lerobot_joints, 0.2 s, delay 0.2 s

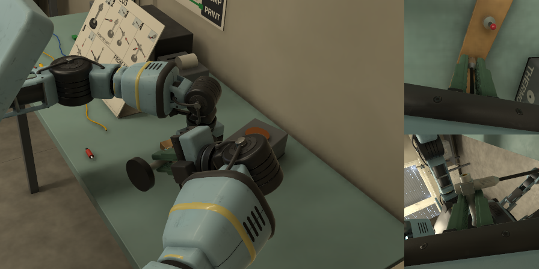R joints 142 31 -97 75 -15 80 14, 511 -49 260, -42 77 -48, 23 -42 -88, 12. L joints 125 18 -88 55 -90 94 -34, 668 172 37, 1 1 -100, 94 34 1, 13. Torso joints 330. Base. Camera 326 -667 779, 31 75 -58, 94 -33 8
{"right_j1.pos": 142.5, "right_j2.pos": 31.2, "right_j3.pos": -97.4, "right_j4.pos": 75.2, "right_j5.pos": -15.2, "right_j6.pos": 80.4, "right_j7.pos": 14.1, "right_grip.pos": 11, "left_j1.pos": 124.6, "left_j2.pos": 18.2, "left_j3.pos": -88.1, "left_j4.pos": 54.6, "left_j5.pos": -90.5, "left_j6.pos": 93.5, "left_j7.pos": -33.9, "left_grip.pos": 11, "t1.pos": 330.1, "forward.pos": 0.0, "left.pos": 0.0, "turn_left.pos": 0.0}

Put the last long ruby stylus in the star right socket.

{"right_j1.pos": 142.5, "right_j2.pos": 31.2, "right_j3.pos": -97.4, "right_j4.pos": 75.3, "right_j5.pos": -15.1, "right_j6.pos": 80.5, "right_j7.pos": 14.2, "right_grip.pos": 0, "left_j1.pos": 125.4, "left_j2.pos": 18.2, "left_j3.pos": -87.9, "left_j4.pos": 54.4, "left_j5.pos": -90.2, "left_j6.pos": 94.3, "left_j7.pos": -34.0, "left_grip.pos": 8, "t1.pos": 330.1, "forward.pos": 0.1, "left.pos": 0.0, "turn_left.pos": 0.0}
